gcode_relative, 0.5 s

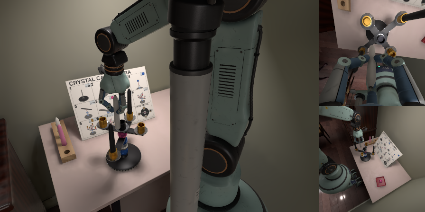R 334 84 319, 2 1 -100, -55 -83 -2, 11, tips 0 -14 144, 11 7 144, -11 7 144. Base. Camera -165 403 769, 54 -59 -59, -70 -71 7

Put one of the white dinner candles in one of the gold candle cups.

G91 G1 X-36.2 Y-76.7 Z5.8 A0.0 B0.0 C0.0 S15.7
